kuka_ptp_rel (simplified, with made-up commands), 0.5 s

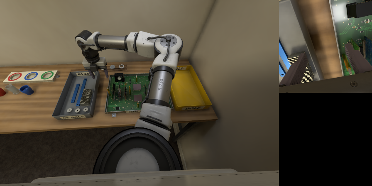R joints 24 103 -95 97 -77 84 70, 719 218 934, 0 1 -100, 3 -100 -1, 73. Torso joints 629. Base. Head -2 54. Camera 243 -3 1411, 58 -2 -81, -4 -100 0

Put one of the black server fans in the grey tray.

PTP_REL {A1 7.59, A2 -0.87, A3 -0.56, A4 -4.95, A5 -0.35, A6 0.69, A7 -12.12}
